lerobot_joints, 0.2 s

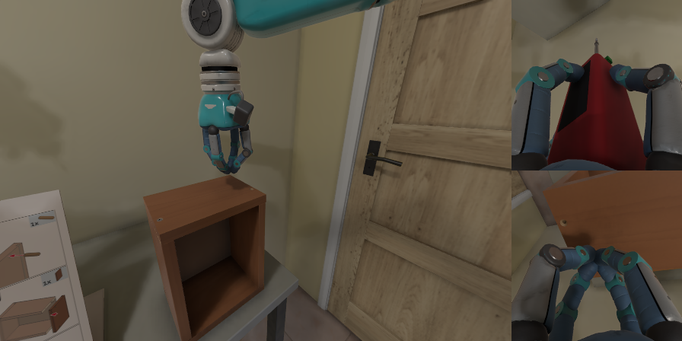R joints 99 23 -88 76 98 -79 9, 494 -12 286, 10 -3 -99, 47 88 2, 6, tips 0 -10 122, 5 0 123, 0 9 122, -7 0 122. L joints 80 102 -56 121 94 -74 -6, 441 392 472, 55 -3 -83, -52 76 -38, 35, tips 0 25 122, 24 0 123, 0 -24 122, -24 0 122. Torso joints 577. Base. Head -9 19. Camera 168 -14 393, 93 -14 -33, -15 -99 0
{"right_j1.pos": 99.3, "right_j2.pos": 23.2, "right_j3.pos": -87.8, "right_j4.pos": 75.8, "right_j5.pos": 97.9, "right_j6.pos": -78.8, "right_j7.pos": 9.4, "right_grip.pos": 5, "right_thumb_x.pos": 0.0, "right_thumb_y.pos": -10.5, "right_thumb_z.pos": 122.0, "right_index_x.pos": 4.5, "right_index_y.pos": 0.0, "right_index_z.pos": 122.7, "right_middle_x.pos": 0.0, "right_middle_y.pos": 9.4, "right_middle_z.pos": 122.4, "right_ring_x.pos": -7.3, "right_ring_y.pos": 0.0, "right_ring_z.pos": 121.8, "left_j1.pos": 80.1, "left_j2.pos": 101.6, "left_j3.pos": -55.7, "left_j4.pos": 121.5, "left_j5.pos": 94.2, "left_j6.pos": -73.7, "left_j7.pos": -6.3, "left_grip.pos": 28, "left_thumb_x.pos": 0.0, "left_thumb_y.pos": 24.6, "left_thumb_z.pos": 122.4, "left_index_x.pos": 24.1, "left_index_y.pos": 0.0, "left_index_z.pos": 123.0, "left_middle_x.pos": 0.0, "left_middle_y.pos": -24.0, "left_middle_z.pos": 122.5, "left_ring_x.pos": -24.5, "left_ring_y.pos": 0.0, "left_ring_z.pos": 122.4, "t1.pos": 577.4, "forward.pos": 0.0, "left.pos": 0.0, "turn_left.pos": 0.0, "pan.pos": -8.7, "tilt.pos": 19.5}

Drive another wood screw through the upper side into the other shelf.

{"right_j1.pos": 100.8, "right_j2.pos": 21.5, "right_j3.pos": -88.8, "right_j4.pos": 79.1, "right_j5.pos": 93.3, "right_j6.pos": -77.1, "right_j7.pos": 7.5, "right_grip.pos": 0, "right_thumb_x.pos": 0.0, "right_thumb_y.pos": -9.2, "right_thumb_z.pos": 121.5, "right_index_x.pos": 1.9, "right_index_y.pos": 0.0, "right_index_z.pos": 121.1, "right_middle_x.pos": 0.0, "right_middle_y.pos": 5.7, "right_middle_z.pos": 120.8, "right_ring_x.pos": -5.8, "right_ring_y.pos": 0.0, "right_ring_z.pos": 121.3, "left_j1.pos": 84.9, "left_j2.pos": 91.8, "left_j3.pos": -53.7, "left_j4.pos": 118.6, "left_j5.pos": 95.9, "left_j6.pos": -82.6, "left_j7.pos": -8.2, "left_grip.pos": 16, "left_thumb_x.pos": 0.0, "left_thumb_y.pos": -2.6, "left_thumb_z.pos": 106.5, "left_index_x.pos": -14.9, "left_index_y.pos": 2.0, "left_index_z.pos": 96.0, "left_middle_x.pos": -1.0, "left_middle_y.pos": 13.0, "left_middle_z.pos": 97.5, "left_ring_x.pos": 12.5, "left_ring_y.pos": 2.0, "left_ring_z.pos": 97.4, "t1.pos": 577.4, "forward.pos": 0.0, "left.pos": 0.0, "turn_left.pos": 0.0, "pan.pos": -8.7, "tilt.pos": 19.5}
